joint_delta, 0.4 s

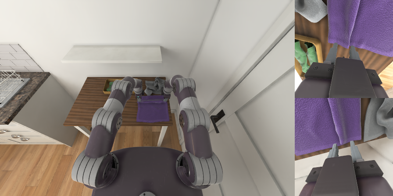R joints -3 67 6 65 -1 31 -86, 617 -160 74, 18 0 -98, 98 1 18, 40. L joints -12 70 6 59 -3 36 -75, 617 72 74, 17 -1 -99, -99 -1 -17, 41. Torso joints 816. Base. Head 0 52. Camera 20 0 845, 61 0 -79, 0 -100 0

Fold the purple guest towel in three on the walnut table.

R498484510522499484504500 L501482512524499482500500 B506498500
